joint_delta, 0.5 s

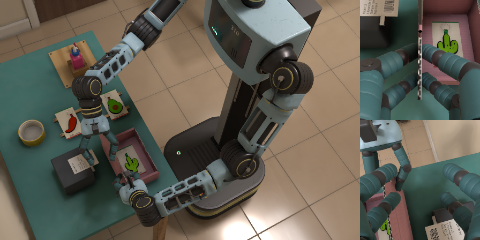R joints 44 -1 -31 67 53 -73 45, 588 73 258, 19 68 -71, 96 -27 0, 46, tips 19 -31 131, 19 31 131, -19 31 131, -19 -31 131. L joints 37 18 -24 50 79 -82 -5, 542 126 129, -3 -77 -64, -100 3 0, 0, tips 19 6 129, 19 -6 130, -19 -6 131, -19 6 130. Torso joints 851. Base. Camera 757 658 1574, -30 -39 -87, -86 51 7

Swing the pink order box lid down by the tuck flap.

R410530482621468504548499i500500500m500500500r500500500 L501499500497501499499500t500479487i500534475m500535473r500466474 B500500500
